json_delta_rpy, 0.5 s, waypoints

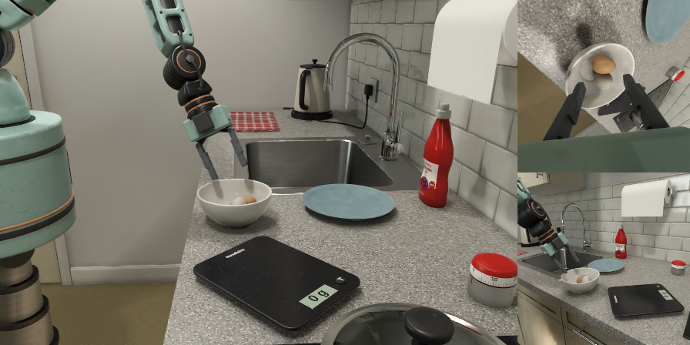R 295 -498 100, 4 -50 -86, 57 -70 44, 57. Camera -300 -1117 387, 70 63 -32, 67 -74 0

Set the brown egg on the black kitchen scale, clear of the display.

{"arm": {"position": {"x": -9.5, "y": -16.5, "z": -18.6}, "rotation": {"roll": 4.2, "pitch": -5.8, "yaw": 8.3}}}
